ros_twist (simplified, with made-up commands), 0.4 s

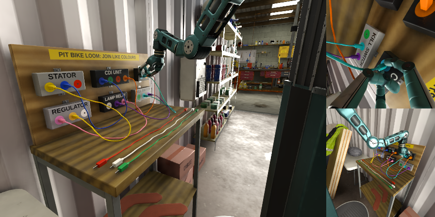R 557 -350 197, 70 -24 -67, 63 -22 74, 27, tips 0 29 105, 16 9 152, -16 9 152. Base. Camera 203 560 267, 25 -93 -27, -97 -25 -2

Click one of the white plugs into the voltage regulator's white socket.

twist: {linear: {x: -0.022, y: 0.005, z: 0.017}, angular: {x: 0.00, y: 0.00, z: 0.00}}
gripper: {position: 0.027}
thumb: {thumb_x: 0.000, thumb_y: 0.000, thumb_z: 0.005}
index: {index_x: 0.000, index_y: 0.000, index_z: 0.000}
middle: {middle_x: 0.000, middle_y: 0.000, middle_z: 0.000}
cmd_vel: {linear: {x: 0.000, y: 0.000}, angular: {z: 0.000}}
